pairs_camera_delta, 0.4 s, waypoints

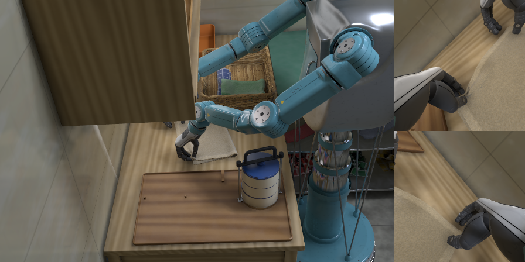R -83 -34 1960, 23 74 63, -96 27 3, 37, tips 15 21 125, 21 73 125, 4 73 125. L -17 92 1801, 30 74 61, 95 -25 -16, 2, tips 16 -41 122, 21 -58 125, 4 -57 124. Base. Camera 1221, -7 -77 -63

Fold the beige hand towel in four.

R: position x=+0 y=+4 z=+3 rotation rx=+0.1 ry=+0.1 rz=-0.1 grip=-2 thumb thumb_x=+0 thumb_y=+2 thumb_z=+0 index index_x=+0 index_y=-2 index_z=+0 middle middle_x=+0 middle_y=-2 middle_z=+0 | L: position x=+0 y=+0 z=+0 rotation rx=+0.0 ry=+0.6 rz=-0.7 grip=-2 thumb thumb_x=+1 thumb_y=-11 thumb_z=-4 index index_x=-1 index_y=+11 index_z=-4 middle middle_x=+0 middle_y=+4 middle_z=-2 | base forward=+0 left=+0 turn_left=+0.0
